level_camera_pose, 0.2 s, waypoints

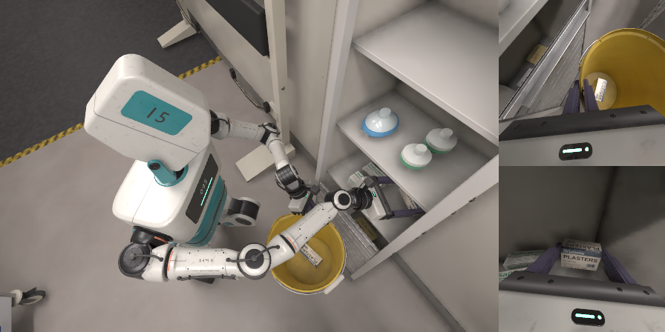R 394 809 339, 95 29 14, 14 0 -99, 98. L 119 982 329, 43 83 -36, -45 -15 -88, 9. Camera 1549, -13 85 52, 99 16 0
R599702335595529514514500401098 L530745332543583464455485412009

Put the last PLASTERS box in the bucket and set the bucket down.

R593699333595529513514500401097 L530745332543582463455484412000
